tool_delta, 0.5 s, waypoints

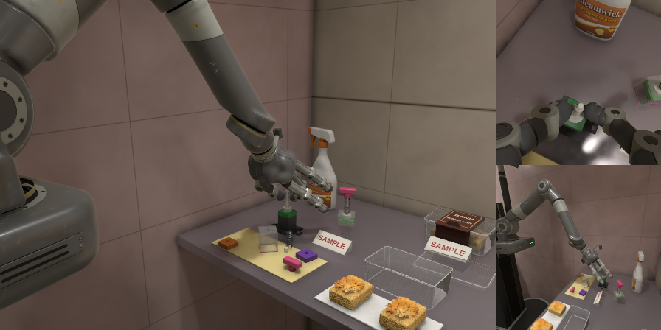R 92 353 997, 32 77 55, 90 -8 -42, 13, tips 0 -20 175, 30 101 174, 0 17 178, -30 101 174. Camera 454, -1 26 96, 100 2 0

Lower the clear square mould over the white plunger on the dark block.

R500500500500500500510t500496501i500524483m500506500r500524482
